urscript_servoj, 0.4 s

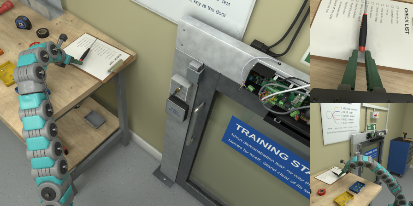R joints 14 12 -8 3 -8 32 -148, 733 -76 924, 54 -37 -76, -56 -83 0, 15. Torso joints 205. Camera -245 -322 1838, 61 -8 -79, -9 -100 4
servoj([0.2360, 0.2064, -0.1475, 0.0519, -0.1448, 0.5637, -2.5918])
rq_move(207)
set_torso([0.205])

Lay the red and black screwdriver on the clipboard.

servoj([0.2285, 0.2019, -0.1071, 0.0512, -0.1026, 0.5803, -2.7166])
rq_move(224)
